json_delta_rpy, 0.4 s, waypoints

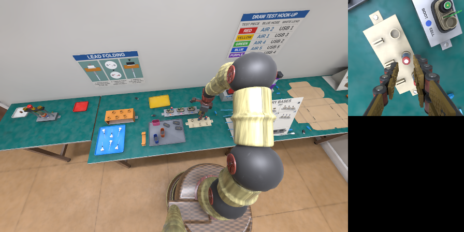R 554 -11 77, 0 0 -100, 96 -27 0, 28. Base. Camera 45 192 930, 51 0 -86, 1 -100 0

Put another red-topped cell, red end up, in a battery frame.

{"arm": {"position": {"x": -0.2, "y": -0.5, "z": -27.0}, "rotation": {"roll": 0.0, "pitch": -0.1, "yaw": 0.0}}, "base": {"forward": 0.2, "left": 0.2, "turn_left": 0.0}}
